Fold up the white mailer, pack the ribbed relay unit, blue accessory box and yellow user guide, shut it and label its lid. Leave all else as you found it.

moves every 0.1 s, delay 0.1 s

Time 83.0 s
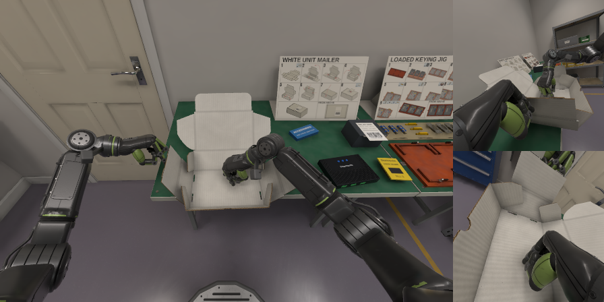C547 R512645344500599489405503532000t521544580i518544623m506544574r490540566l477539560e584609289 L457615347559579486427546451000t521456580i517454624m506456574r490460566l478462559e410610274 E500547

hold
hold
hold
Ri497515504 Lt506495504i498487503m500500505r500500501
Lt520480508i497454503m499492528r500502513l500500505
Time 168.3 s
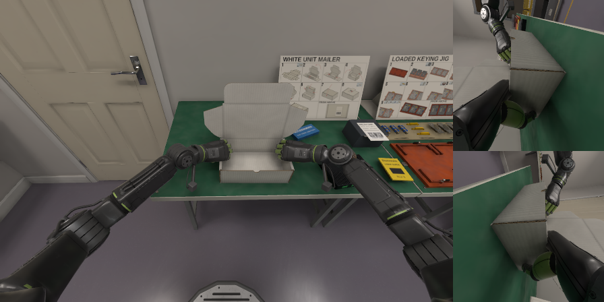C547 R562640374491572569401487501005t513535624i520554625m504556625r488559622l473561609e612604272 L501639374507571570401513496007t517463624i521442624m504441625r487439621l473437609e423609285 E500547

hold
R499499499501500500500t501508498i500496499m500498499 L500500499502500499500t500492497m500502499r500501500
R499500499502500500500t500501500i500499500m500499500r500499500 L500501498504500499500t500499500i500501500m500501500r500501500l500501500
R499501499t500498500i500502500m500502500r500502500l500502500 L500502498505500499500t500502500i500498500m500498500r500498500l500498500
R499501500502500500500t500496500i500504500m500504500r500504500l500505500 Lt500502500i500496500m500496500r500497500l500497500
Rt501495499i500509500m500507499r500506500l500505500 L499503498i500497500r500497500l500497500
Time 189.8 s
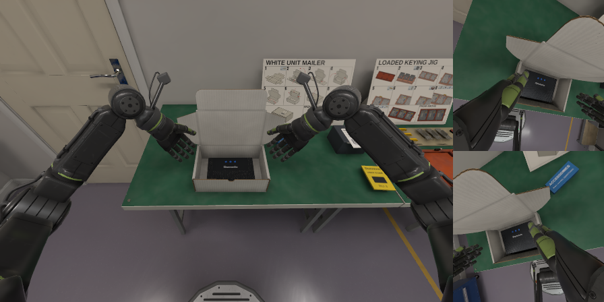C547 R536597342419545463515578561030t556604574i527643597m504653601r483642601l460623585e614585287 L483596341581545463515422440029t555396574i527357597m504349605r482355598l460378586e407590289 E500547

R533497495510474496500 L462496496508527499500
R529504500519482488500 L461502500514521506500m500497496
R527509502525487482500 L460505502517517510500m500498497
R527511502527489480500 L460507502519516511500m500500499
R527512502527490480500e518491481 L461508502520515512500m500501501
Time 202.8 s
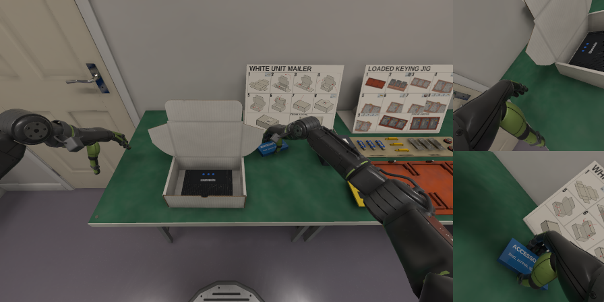C547 R554642390498600506458494590055t516512625i521582625m504582625r488581621l473579610e598591296 L415612346499600498459498409096t515512623i521394624m504393625r487393621l472397603e379577255 E500547

R504469475501494500500
R505467460500490501500e536490479
R506467453500489501500e537488476
R507467452500488500500e533487476
R506468452499488500500e530485476
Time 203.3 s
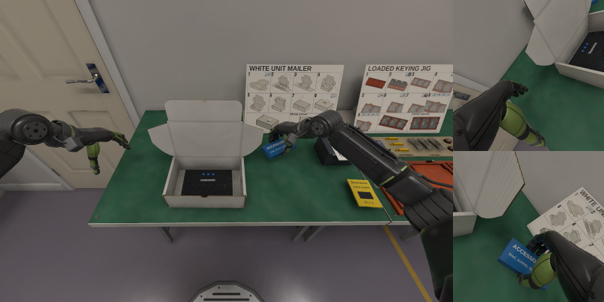C547 R557625371496600507444492582055t516512625i521582625m504582625r488581621l473579610e615586286 L415611346499600498459498409096t515512623i521394624m504393625r487393621l472397603e379577255 E500547

R505468453499488500500
R505467453499488500500
R506469456499489500500
R504480472499493501500
R501493489
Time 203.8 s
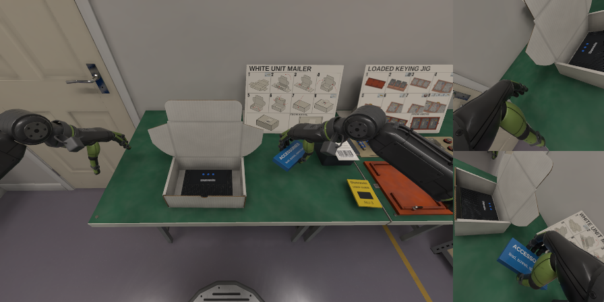C547 R560610350495600506429493570055t516512625i521582625m504582625r488581621l473579610e627578274 L415612346499600498459498409096t515512623i521394624m504393625r487393621l472397603e379577256 E500547

hold
hold
hold
B499502500
Rt499518497 B493510500
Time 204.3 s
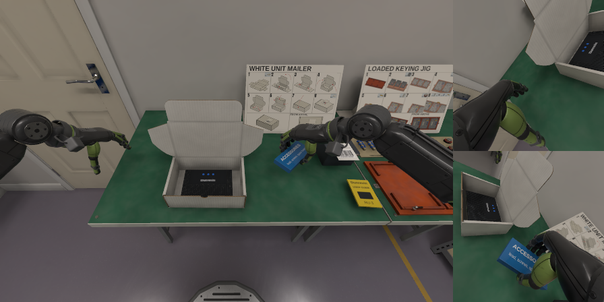C547 R559610349495600505429493570055t516512625i521582625m504582625r488581621l473579610e627578274 L415612346499600498459498409096t515512623i521394624m504393625r487393621l472397603e378577255 E500547

B483522500
B475532500
B472536500
B476532500
B484520500
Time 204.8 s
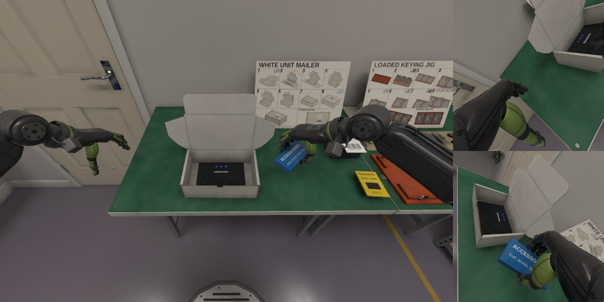C547 R560609349495600505429493570055t515513624i521582625m504582625r488581621l473579610e629578275 L415612346499600499459499409096t515512623i521394624m504394625r487393621l472397603e380577256 E500547

hold
R510504506
hold
hold
hold
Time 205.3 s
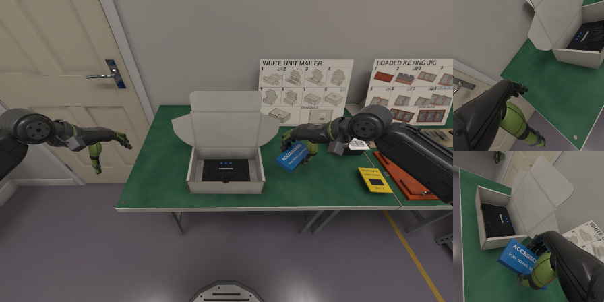C548 R559611349494600504429493570055t515513624i521582625m504582625r488581621l473579610e626578273 L414612346499600498459498409096t515512623i521394624m504394625r487393621l472397603e377577255 E500547

hold
hold
hold
hold
hold
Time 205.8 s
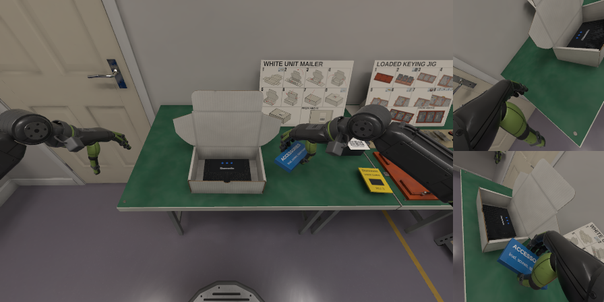C547 R560610349495600505429493570055t515513624i521582625m504582625r488581621l473579610e627578274 L415612346499600498459498409096t515512623i521394624m504394625r487393621l472397603e379577255 E500547

hold
hold
Rt501518498
R500499499
R485502501500493500500
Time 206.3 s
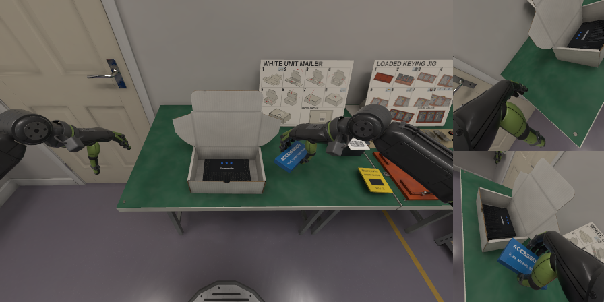C547 R559610349495600505429493570055t515513624i521582625m504582625r488581621l473579610e627578274 L415612346499600498459498409096t515512623i521394624m504394625r487393621l472397603e379577255 E500547

R463506502500484500500
R450508503500478500500
R447507504501477500500
R447507504501477500500
R448507504501477500500
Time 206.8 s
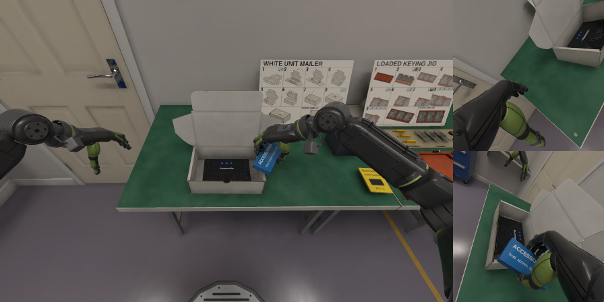C547 R535615351493600502408493539055t515513624i521582625m504582625r488581621l473579610e612585290 L415612346499600498459498409096t515512623i521394624m504394625r487393621l472397603e379577255 E500547

R448508504501477500500
R449508504500478500500
R454509504500481500500
R463513504501485500500
R478510502501491500500
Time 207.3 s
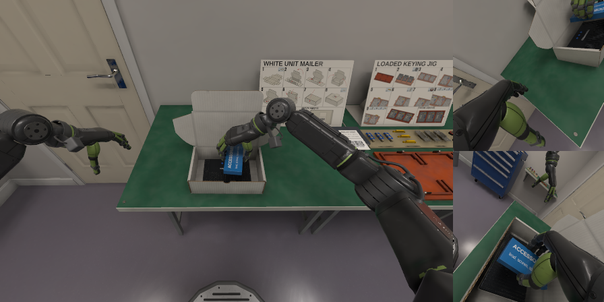C547 R508622353493600500400493500055t515513624i521582625m504582625r488581621l473579610e588587303 L415612345499600498459498409096t515512623i521394624m504394625r487393621l472397603e379577255 E500547

R493504500
hold
hold
hold
hold
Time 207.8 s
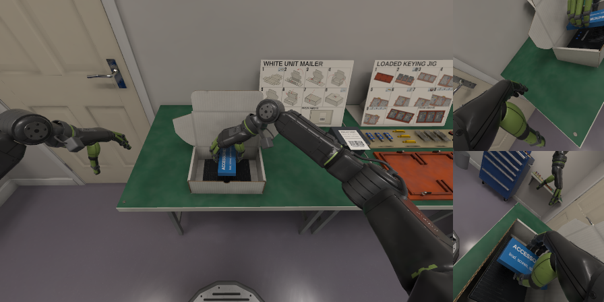C547 R507622354493600500400493499055t515513624i521582625m504582625r488581621l473579610e586587304 L415612346499600498459498409096t515512623i521394624m504394625r487393621l472397603e379577255 E500547

hold
hold
hold
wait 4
R500508500500499501500
R500518501500497501500
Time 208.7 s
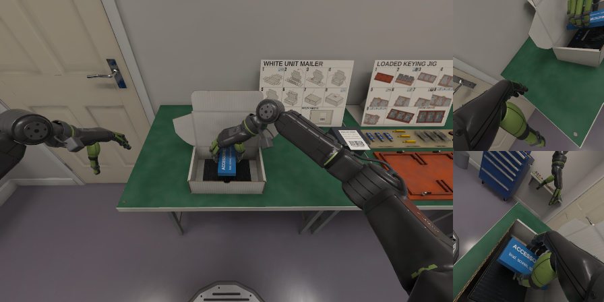C547 R507622354493600500400493499055t515513624i521582625m504582625r488581621l473579610e585588304 L415612346499600498459498409096t515512623i521394624m504394625r487393621l472397603e379577255 E500547

R501524500
R501523500e497506498
R501520499
R501515499
R501508499
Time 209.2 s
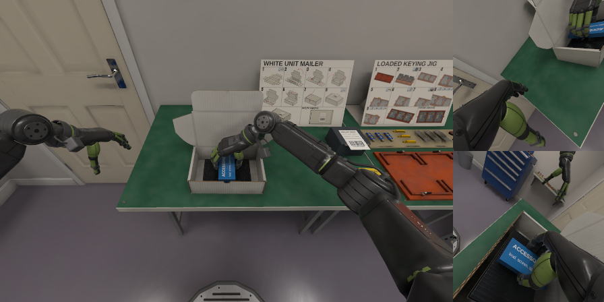C547 R507635354493600499400493497055t515513624i521582625m504582625r488581621l473579610e584592303 L415612345499600498459498409096t515512623i521394624m504394625r487393621l472397603e379577255 E500547

hold
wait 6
R501499499500500500500
hold
hold
hold
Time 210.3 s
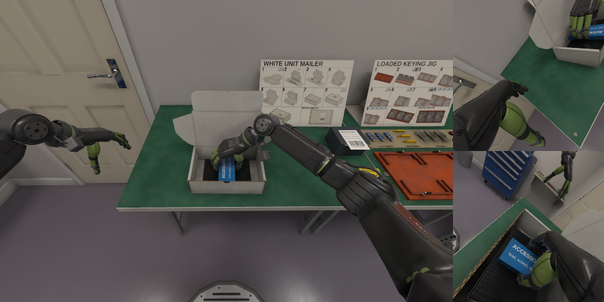C547 R506635354493600500400493497055t515513624i521582625m504582625r488581621l473579610e584592303 L415612346499600498459498409096t515512623i521394624m504394625r487393621l472397603e379577255 E500547

R501499499
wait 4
Rt500510499i499495500m500497500r500499501
R501501498t500501500i500499500m500499500r500499500
Rt500498500i500502500m500502500r500502500l500502500
Rt500496500i500504500m500504500r500504500l500504500
R501501499m500504500r500504500
Ri500502500m500502500l500503500
Rt500498500i501500500r500502500l501502500
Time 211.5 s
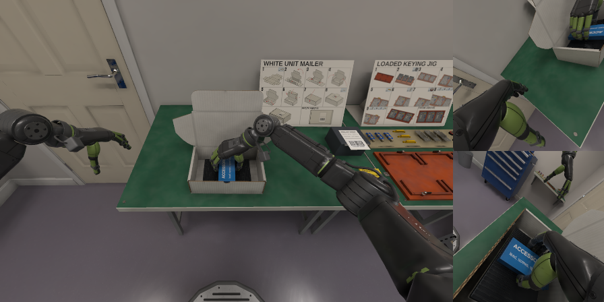C547 R506636354493600500400493497063t515508624i521586625m504586625r488585621l473583610e584592302 L415612346499600498459498409096t515512623i521394624m504394625r487393621l472397603e379577255 E500547

Rt500499500i500499500m500499500l501502500
R501494498t500494500i500506500m500505500r500507500l500506499
R502486497i500506500l500506499
R505474495t500490500i500509500m500510500r500510500l500508498
R509461492t500492500i500507500m500508500r500508500l500508497
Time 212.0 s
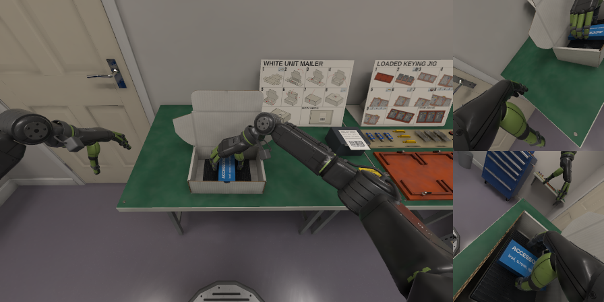C547 R507630353492600500400492497077t515501625i521593626m504593625r488593622l473592608e586590303 L415612345499600498459498409096t515512623i521394624m504394625r487393621l472397603e379577255 E500547

R520460489500502501500l499507497
R539474488500504503500
R553487489500506505500
R558492489499506505500
R557494489500505504500t500495500i500505500m500506500r500505500l500505497e542496469
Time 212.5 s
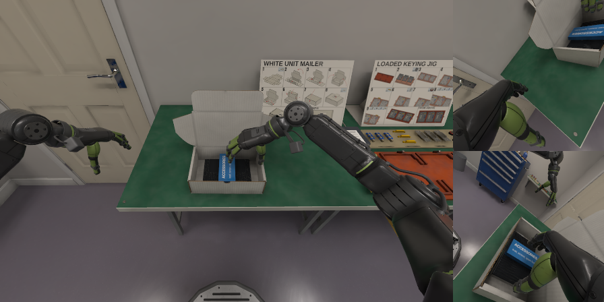C547 R528618348487599501401487505088t515495624i521598626m504598625r487599621l472597606e605588294 L415612346499600498459498409096t515512623i521394624m504394625r487393621l472397603e379577255 E500547

R556495489501505503500e539493468
R556496491502504502500m500504500e534492469
R556498493504501499500i500501500
R556500494506500497500
R556501494507500496500
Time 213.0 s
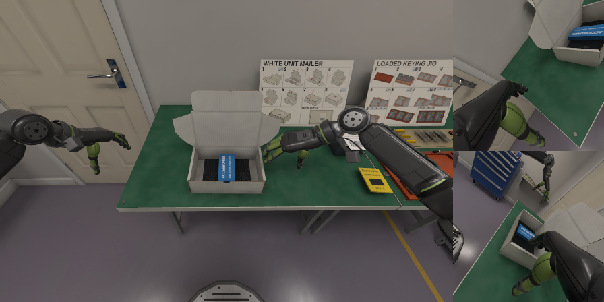C547 R558616345486599509402485509096t515491624i521604625m504603625r487604622l473599605e623583277 L415612346499600498459498409096t515512623i521394624m504394625r487393621l472397603e379577255 E500547

R556502494507500496500
R556501495506500497500
R556501495506500497500
R556501495507500496500 L500499499
R556501494507500496500e513482479
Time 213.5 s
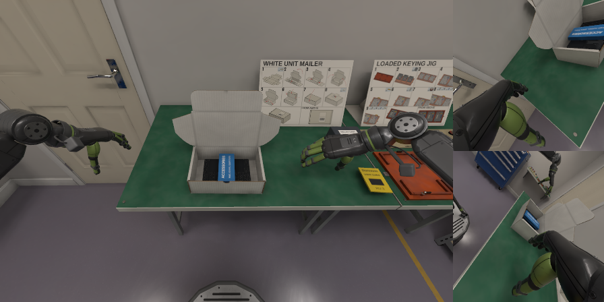C547 R589617343492597522401490507096t515491624i521603625m504603625r487604622l473599605e633577262 L415612346499600498459498409096t515512623i521394624m504394625r487393621l472397603e379577255 E500547

R556501494506500496500
R556502495506500496500
R556502495507500496500
R556501494507500496500
R556501494507500496500
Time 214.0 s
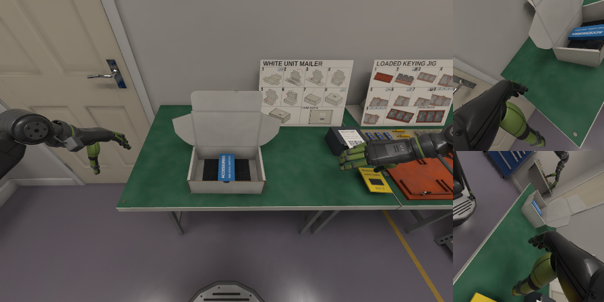C547 R619618341498594534400495506096t515491624i521603625m504603625r487604622l473599605e637570254 L415612346499600498459498409096t515512623i521394624m504394625r487393621l472397603e379577256 E500547

R554502495506500496500
R550506496506500497500
R538517500505500497500
R519536505
R504540507
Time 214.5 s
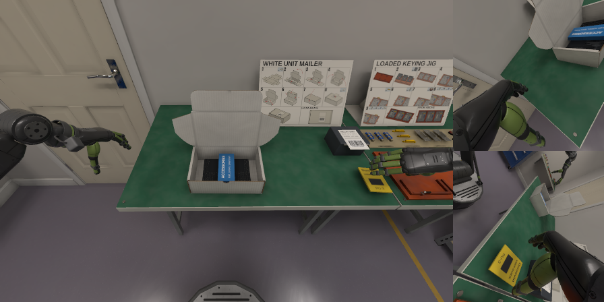C547 R642627341502591542400499506096t515491624i521603625m504603625r487604622l473599605e635574257 L415612346499600498459498409096t515512623i521394624m504394625r487393621l472397603e378577256 E500547

R499523504
hold
hold
hold
hold
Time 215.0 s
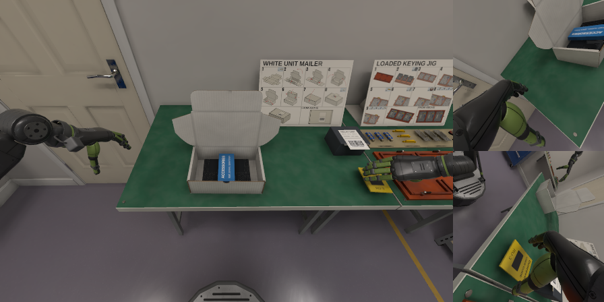C547 R642633342502591542400500506096t515491624i521603625m504603625r487604622l473600605e634577259 L415611346499600498459498409096t515512623i521394624m504394625r487393621l472397603e378577256 E500547

hold
R498499500
hold
hold
hold
hold
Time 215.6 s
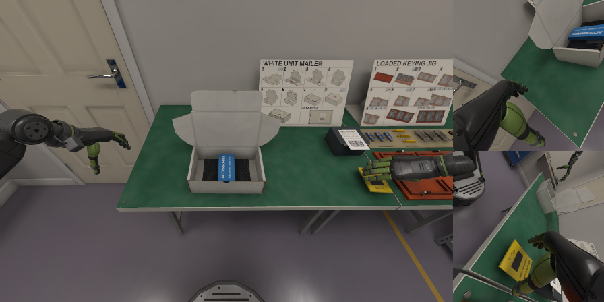C547 R642633342502591542400500506096t515491624i521603625m504603625r487604622l473600605e634577259 L415612346499600498459498409096t515512623i521394624m504394625r487393621l472397603e378577256 E500547

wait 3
R499508502t500503501r500498500l499501499
R498518505t500509501i500496501m500495500r500494500l500494503
R498522506500501500500t500514501i500489501m500488500r500488500l500489504
R499518506t500512500i500489500r500488500l500488503e493506509
R499510503t500510500i500491499m500488500r500488500
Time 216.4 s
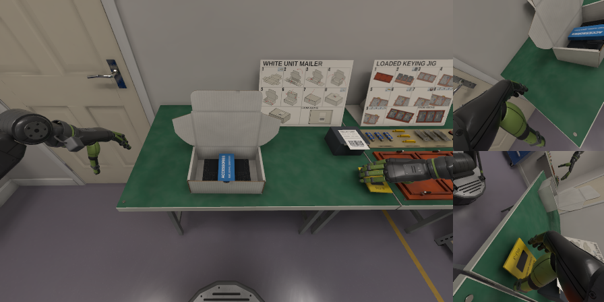C547 R641641345502591542400500506078t515502625i521595626m504595626r487594622l473591608e631581263 L415612346499600498459498409096t515512623i521394624m504394625r487393621l472397603e378577255 E500547

Rt500504500i500491499m500489500r500495500l500496500
Ri500501500m500500499l500503500
R500499498t500509500i500502501m500501500
Rt500514500i500501501
Rt500513499i500495500m500497500
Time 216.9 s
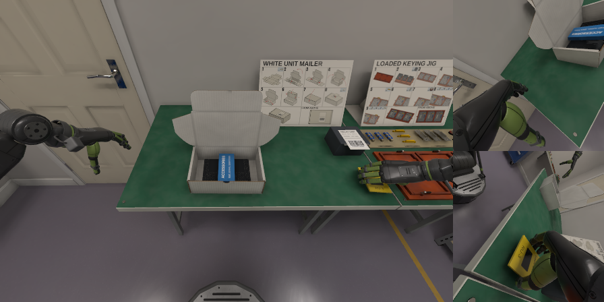C547 R641642345503591542400500507069t516507625i521591626m504592625r487587621l473589609e631581264 L415612346499600498459498409096t515512623i521394624m504394625r487393621l472397603e378577256 E500547

Rt500510500i500493500m500495500r500499500
Rm500493499r500498500
hold
Rr500499500
R500500499m501496500
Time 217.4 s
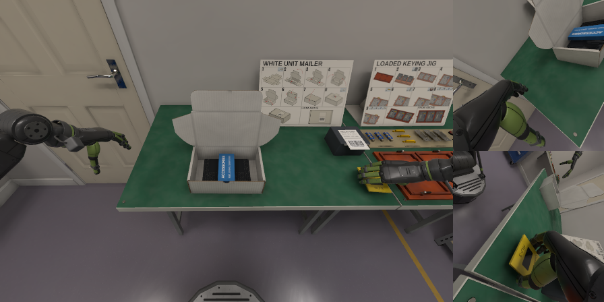C547 R641642345503591542400500507068t515508625i521590626m504591625r487586621l473589609e631581264 L415612346499600498459498409096t515512623i521394624m504394625r487393621l472397603e379577255 E500547

hold
hold
hold
hold
R500489499
R500478499
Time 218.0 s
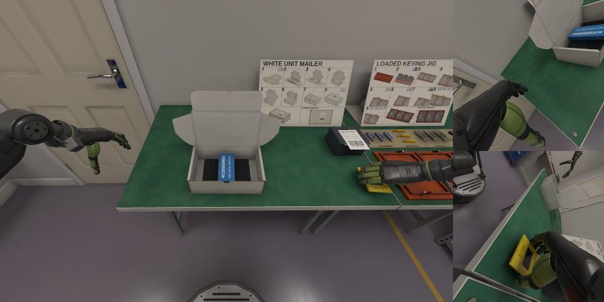C547 R641641345503591542400500507068t515508625i521590626m504592625r487586621l473589609e631581264 L415612346499600498459498409096t515512623i521394624m504394625r487393621l472397603e378577255 E500547

R500463499501498500500
R498454499500496500500
R491454499500495500500
R481461500500496500500
R465477502
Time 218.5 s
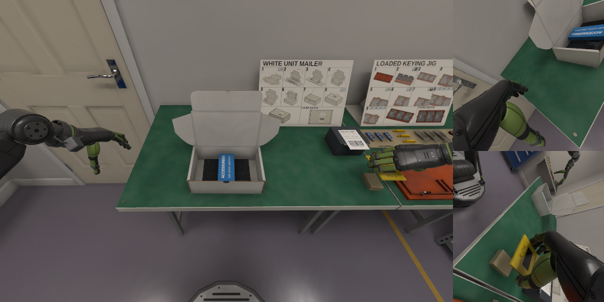C547 R638620346500591542400500501068t515508625i521590626m504592625r487586621l473589609e634573261 L415612346499600498459498409096t515512623i521394624m504394625r487393621l472397603e378577255 E500547

R451491503500499500500e505494488
R443498503
R443498503
R443498503
R443498503
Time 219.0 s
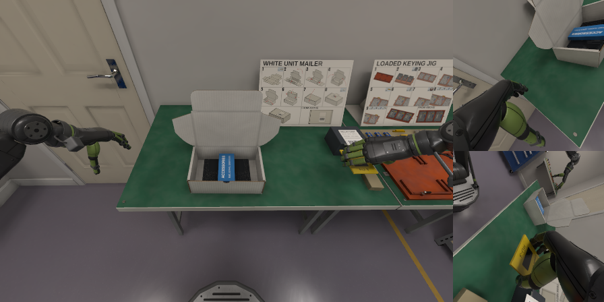C547 R609618348501591542400501500068t515508625i521590626m504592625r487586621l473589609e636572257 L415611346499600498459498409096t515512623i521394624m504394625r487393621l472397603e379577256 E500547

R443498503
R444497504
R444497504
R444497503e489510521
R444498503
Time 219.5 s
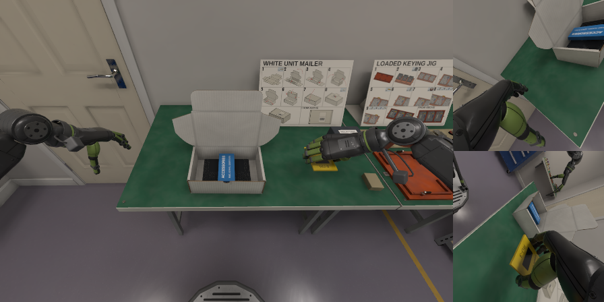C547 R578618350500591542400501500068t515508625i521590626m504592625r487586621l473589609e632578265 L415612346499600498459498409096t515512623i521394624m504394625r487393621l472397603e379577255 E500547

R445498503
R444498503
R444497503
R444497503
R445499503
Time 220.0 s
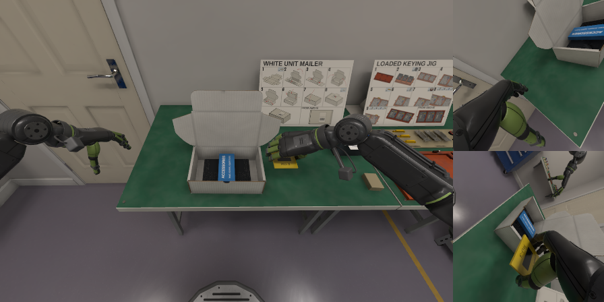C547 R548617352500591542400500500068t515508625i521590626m504592625r487586621l473589609e620586280 L415612346499600498459498409096t515512623i521394624m504394625r487393621l472397603e379577255 E500547

R445502504
R446504505t501510499i499496500m499495500r500501500
R446506505
R447508505
R454512504
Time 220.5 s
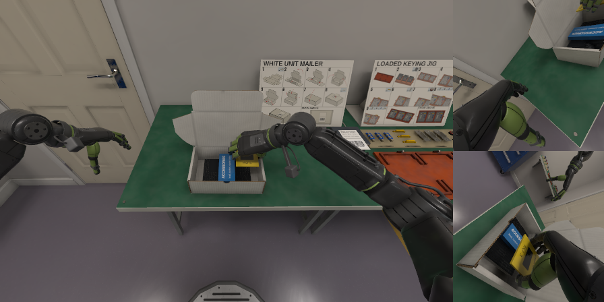C547 R518620355501591542400501500067t516509624i520590625m503592625r487587621l473589609e600592294 L415612346499600498459498409096t515512623i521394624m504394625r487393621l472397603e379577255 E500547

R463517503
R477523501
R489525499
R497522499
R500518499
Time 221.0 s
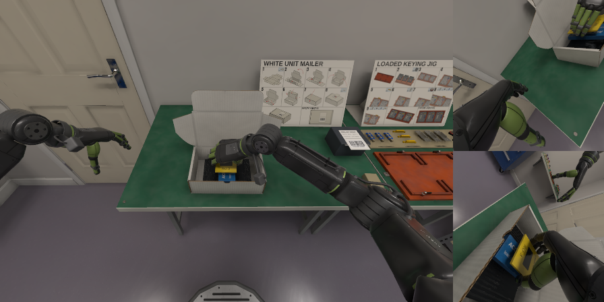C547 R506633356500591542400500500067t516509624i520590625m503592625r487587621l473589609e591598296 L415612346499600498459498409096t515512623i521394624m504394625r487393621l472397603e379577255 E500547

R501509499
hold
R501499499
Rt499509500i501495501m501495500
hold
hold
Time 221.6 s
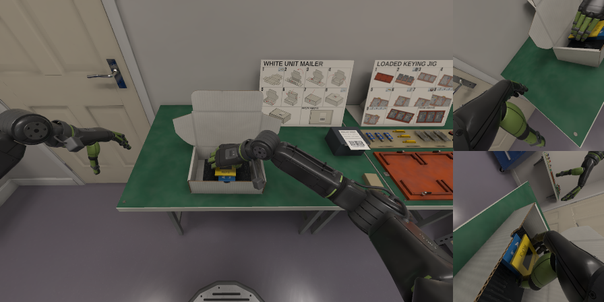C547 R506635356500591542400500500067t516509624i521590626m504592625r487587621l473589609e591599295 L415612346499600498459498409096t515512623i521394624m504394625r487393621l472397603e379577255 E500547

R502498499
R502498498
hold
hold
hold
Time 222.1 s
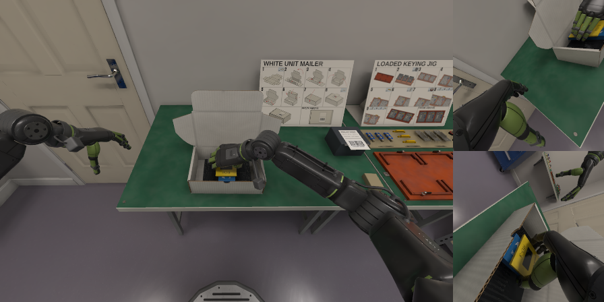C547 R506635355500591542400500500068t515508624i522590626m504592625r487587621l473589609e591599295 L415612346499600498459498409096t515512623i521394624m504394625r487393621l472397603e379577255 E500547

hold
Rt500505500i500498500m500498500
Rt500501500i500499500m500499500
Rt500498500i500502500m500502500r500502500l500502500
Rt500497500i500503500m500503500r500503500l500503499
hold
Rt500499500m500501500
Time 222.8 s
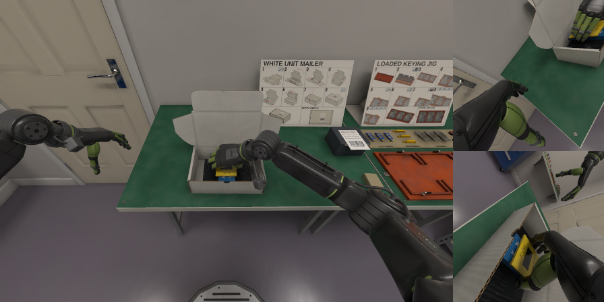C547 R506635355500591542400500500074t515505624i522593626m504595625r487589621l473591608e591599295 L415612346499600498459498409096t515512623i521394624m504394625r487393621l472397603e379577255 E500547

Rm500497500
Rt500498500i500497500r500503500l500502499
Rt500497500l500503499
Rt500497500
R502494498t500494500i500504500m500504500r500505500l500504499 L502499499500499499500t500489502i500516501m500512500r500513500l500510505
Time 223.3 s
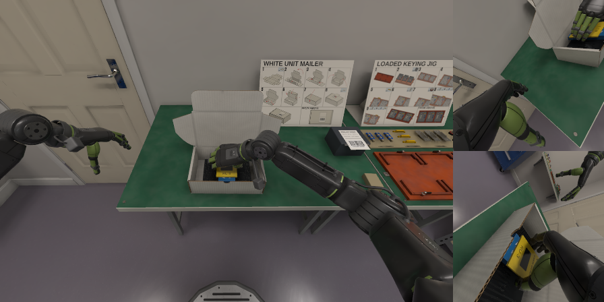C547 R506635355500591542400500500074t515503624i522591626m504592625r487592621l472595607e591599295 L415612346499600498459498409096t515512623i521394624m504394625r487393621l472397603e379577255 E500547

R504485495 L503499499500498498500
R506472490500500501500t500501500i499500500m500499500r500499500l500498501 L506499499501496496500t500491501m499512500r500513500l500509504
R509460485499501502500t500503500e514484504 L510499499502493493500t500495500m499505500
R513462487497507505500 L511500499502492491500t500496500m500504500
R516478492493515510500 L511501499501492491500t500499500i500501500m501500500
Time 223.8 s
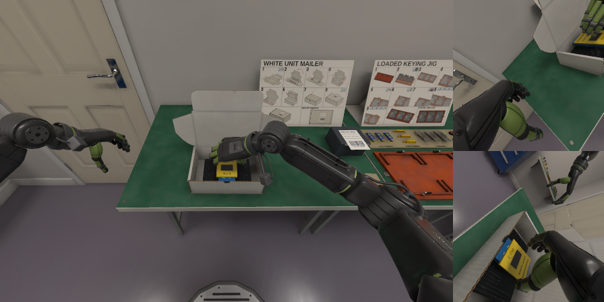C547 R510620351498591541400496504076t515501624i521592626m504592625r487593621l472594608e597594295 L419612346509600501468504405075t515499624i521410625m504408625r487409621l472408608e379577253 E500547

R519493496490520513500 L511501499501491491500t500495501i500503501m500502500
R520497498490521515500 L512500499502491491500t500498500i500500501
R519496498491521515500 L512500499502491491500t500496500i500501500
R519496497491521515500 L511501499501491491500t500492500i500504500m500502500
R519496497490522515500 L511501499501492491500t500487500i500507500m500503500
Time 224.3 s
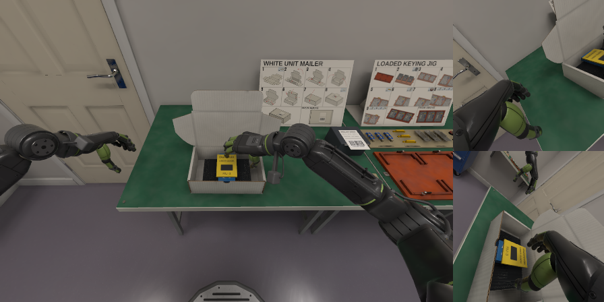C547 R519617349486595527413475544076t515501624i521592626m504592626r487593621l472594608e606599285 L425613346526596506485510402067t515494625i521413626m504410625r487409621l472408608e378578250 E500547

R520496498490522515500 L512501499502492491500t500503500i500497500m500499500
R520496498491521515500 L512501499502491491500m500499500
R520496497491521515500 L512501499501491491500
R519496496490521515500 L512501499501492491500
R519497497490521514500 L511501499502492491500
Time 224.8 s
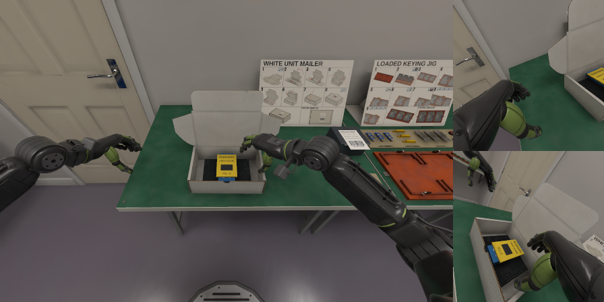C547 R529615348468593518447467578076t515501624i521592626m504592626r487593621l472594608e611604273 L431614347540590513503513401071t515496625i521410626m504410625r487409621l472408608e379581247 E500547

R519497497490521514500 L511501499502491491500
R519497496490522515500 L512501499501491491500
R520497496491522515500 L512501499501491491500
R519497496491521515500 L512501498502492491500
R519497496490521515500 L512501498502492491500
